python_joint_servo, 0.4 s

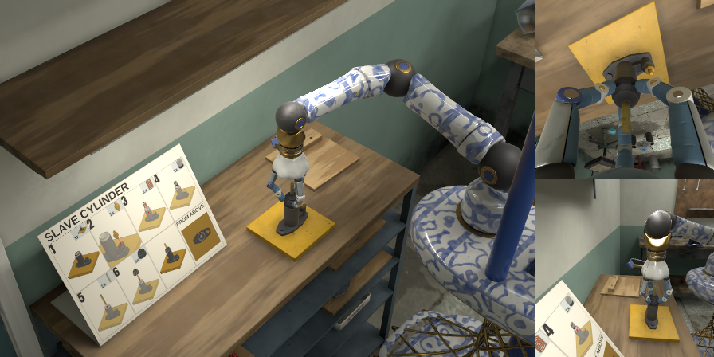R joints 4 72 89 89 110 -89 43, 441 331 120, -4 0 -100, -75 -66 2, 32, tips 0 -22 146, 22 12 147, -22 12 147. Torso joints 542. Camera -471 1300 1381, 53 -52 -67, -70 -72 0
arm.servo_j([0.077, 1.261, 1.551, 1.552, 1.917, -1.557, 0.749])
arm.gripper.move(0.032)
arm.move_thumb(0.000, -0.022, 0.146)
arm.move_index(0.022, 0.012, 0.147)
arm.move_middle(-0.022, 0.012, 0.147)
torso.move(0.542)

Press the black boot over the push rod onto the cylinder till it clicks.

arm.servo_j([0.076, 1.237, 1.568, 1.536, 1.941, -1.578, 0.740])
arm.gripper.move(0.041)
arm.move_thumb(0.000, -0.028, 0.147)
arm.move_index(0.027, 0.014, 0.147)
arm.move_middle(-0.027, 0.015, 0.147)
